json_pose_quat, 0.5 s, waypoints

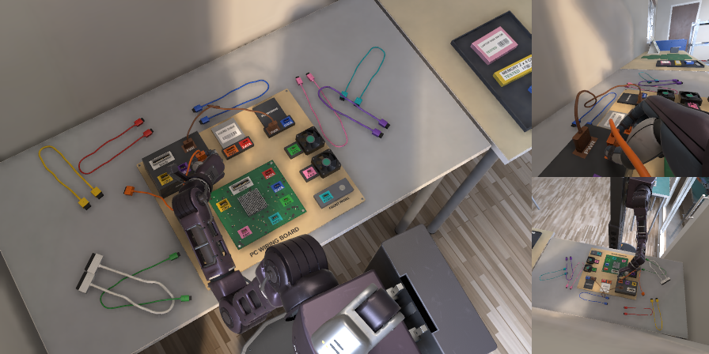R 89 -591 97, 5 -71 -70, -99 -13 6, 10, tips 13 24 104, 13 56 105, 5 38 53, -8 37 46, -18 35 42. Base. Camera 294 87 1583, -20 -35 -92, -90 43 3
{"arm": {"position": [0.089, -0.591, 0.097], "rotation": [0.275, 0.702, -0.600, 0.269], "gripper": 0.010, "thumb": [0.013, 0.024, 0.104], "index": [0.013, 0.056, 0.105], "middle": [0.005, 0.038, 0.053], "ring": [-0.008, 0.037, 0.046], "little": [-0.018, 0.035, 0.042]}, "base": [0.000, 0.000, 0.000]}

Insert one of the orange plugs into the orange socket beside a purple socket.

{"arm": {"position": [0.089, -0.591, 0.096], "rotation": [0.251, 0.711, -0.610, 0.244], "gripper": 0.000, "thumb": [0.014, 0.044, 0.097], "index": [0.016, 0.035, 0.098]}, "base": [0.000, 0.000, 0.001]}
